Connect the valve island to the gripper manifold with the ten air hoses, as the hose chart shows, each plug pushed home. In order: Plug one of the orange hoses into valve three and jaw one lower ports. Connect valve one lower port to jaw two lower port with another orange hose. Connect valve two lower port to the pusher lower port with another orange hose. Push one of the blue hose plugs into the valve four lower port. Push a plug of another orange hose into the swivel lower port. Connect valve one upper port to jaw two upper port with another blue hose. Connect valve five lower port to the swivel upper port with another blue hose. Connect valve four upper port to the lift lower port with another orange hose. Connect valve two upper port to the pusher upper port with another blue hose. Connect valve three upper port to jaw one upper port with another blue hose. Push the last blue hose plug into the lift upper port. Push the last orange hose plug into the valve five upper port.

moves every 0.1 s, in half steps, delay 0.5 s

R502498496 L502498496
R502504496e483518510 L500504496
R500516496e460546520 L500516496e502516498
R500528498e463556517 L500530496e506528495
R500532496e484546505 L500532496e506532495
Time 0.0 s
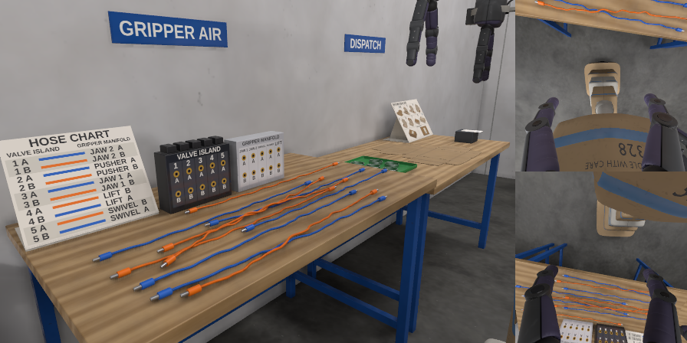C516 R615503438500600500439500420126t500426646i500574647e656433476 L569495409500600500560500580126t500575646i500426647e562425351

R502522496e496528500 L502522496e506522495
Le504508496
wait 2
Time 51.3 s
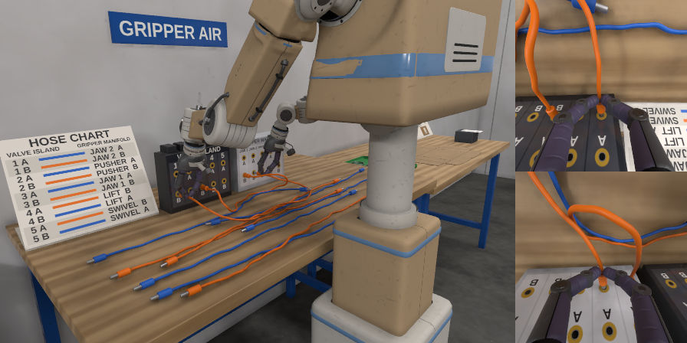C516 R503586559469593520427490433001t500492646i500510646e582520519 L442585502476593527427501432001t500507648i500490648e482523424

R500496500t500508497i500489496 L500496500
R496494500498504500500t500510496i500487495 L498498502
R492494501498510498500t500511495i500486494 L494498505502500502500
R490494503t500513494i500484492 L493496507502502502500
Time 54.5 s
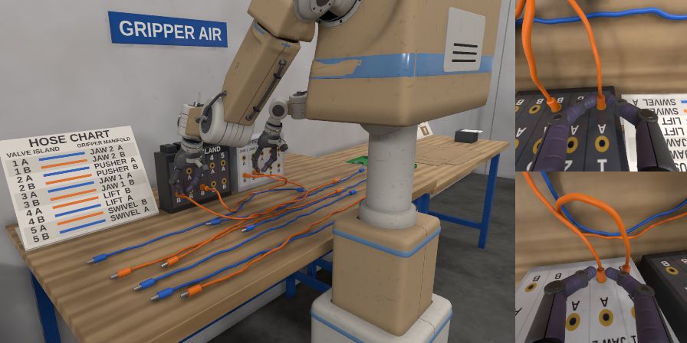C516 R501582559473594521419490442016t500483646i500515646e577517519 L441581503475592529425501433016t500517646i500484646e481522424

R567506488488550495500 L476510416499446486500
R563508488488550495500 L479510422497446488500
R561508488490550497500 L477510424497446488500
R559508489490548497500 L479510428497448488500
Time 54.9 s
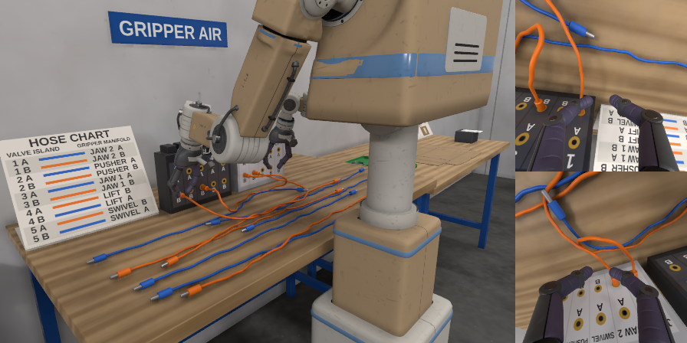C516 R514578552478595522408487463024t500479646i500520647e587526512 L442579486474594522444504417024t500521646i500480647e487530415

R559510489489548495500 L479508426499448488500
R559512489489550495500 L479508424499448488500
R559512489490548497500 L477508424497448488500
R563514488490548497500 L475510420497448486500
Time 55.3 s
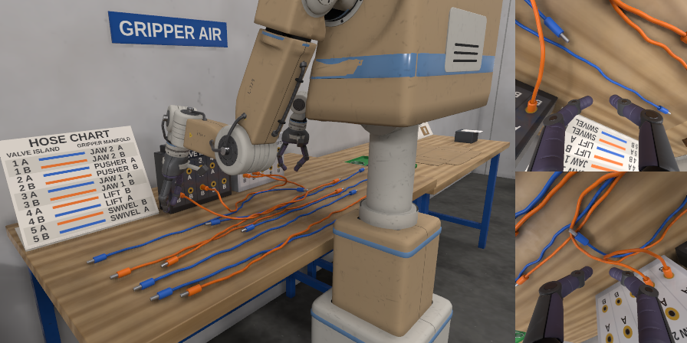C516 R527580550488597520401488499024t500479646i500520647e594531508 L436582469477597512481507402024t500521646i500480647e490533408

R567514488490548497500 L474510414497450488500
R573516487490548497500 L474512408497450488500
R573516487490542497500 L474510410499456490500
R571516487492536497500 L476508418499464492500
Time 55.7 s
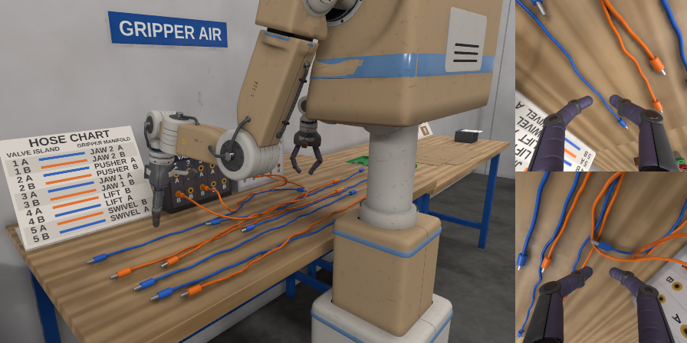C516 R540583547497599515407491535024t500479646i500520647e600534506 L431584452483599504520507402024t500521646i500480647e491534405

R557512491496522498500 L482506435498478496500
R545508492498510498500 L487504451
R528504495 L493502470498498500500
hold
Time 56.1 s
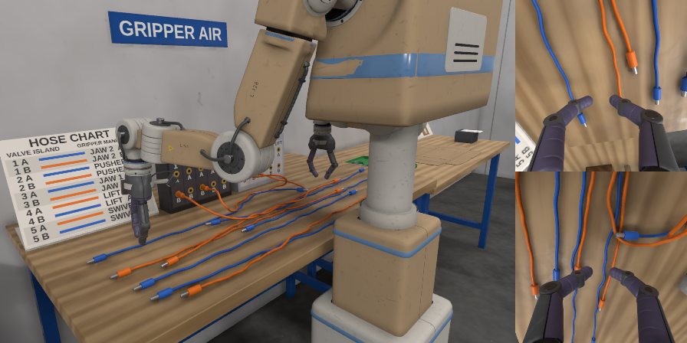C516 R554586545502600507425497566024t500479646i500520647e607537502 L425588434493600498554502416024t500521646i500480647e489534402

R504500500
hold
hold
hold
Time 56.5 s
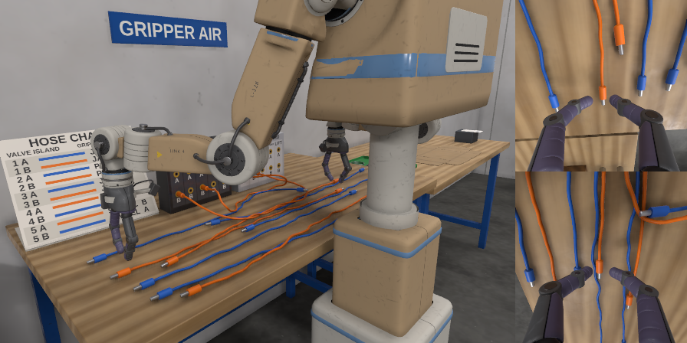C516 R566589543504600503435500576024t500479646i500520647e614538497 L422589421496600497565500424024t500521646i500480647e487533399

hold
hold
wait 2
R505510506500498500500 L506502503497500506500t500499500i500501500
R505522510500496500500 L513508509491500511500t500496499i500506498
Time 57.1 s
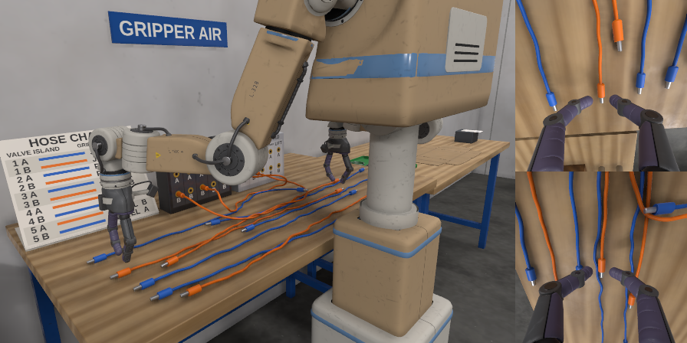C516 R566589543504600503435500576024t500479646i500520647e615538497 L421590420496600496565499424024t500521646i500480647e487533398

R505526508500496502500 L515510509487498513500t500497500i500503500
R505526506502496502500 L513510509487498515500t500496499i500507498
R504520502 L511510507488500517500t500501501i500498501
R502514500 L511510507488500517500t500496498i500506498
R495508507 L511512505487500515500t500501500i500498501
R485502515 L509514505487500515500
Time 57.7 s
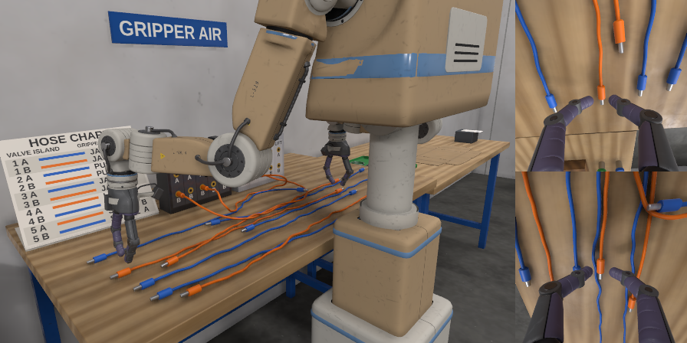C516 R566593544504600503433500574024t500479646i500520647e615538497 L422591422491599491565499424020t500519646i500482646e488534396

R482500520 L506516503491500511500t500502501
R483498516502500498500t500501500i500499500 L504514504495500507500t500501501
R482496500518500480500t500504499i500494498 L504510502
R484496477537500461500t500506498i500490497 L502506500500500502500
